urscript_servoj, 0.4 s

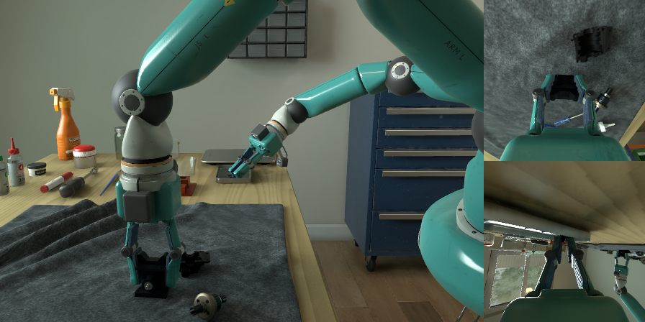R joints -10 80 42 39 48 77, 691 112 26, 18 77 -61, -98 12 -13, 9. L joints 48 28 91 -17 47 -90, 372 567 30, 1 -2 -100, -79 -61 0, 39. Torso joints 452. Camera -98 855 313, 70 -67 -23, -69 -72 -1
servoj([-0.1760, 1.3906, 0.7245, 0.6836, 0.8446, 1.3517]) # right
rq_move(232) # right
servoj([0.8292, 0.4960, 1.5865, -0.2918, 0.8236, -1.5748]) # left
rq_move(152) # left
set_torso([0.452])

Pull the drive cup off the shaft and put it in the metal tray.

servoj([-0.1752, 1.4055, 0.6931, 0.6696, 0.8649, 1.3675]) # right
rq_move(192) # right
servoj([0.8286, 0.4951, 1.5895, -0.2929, 0.8222, -1.5731]) # left
rq_move(91) # left
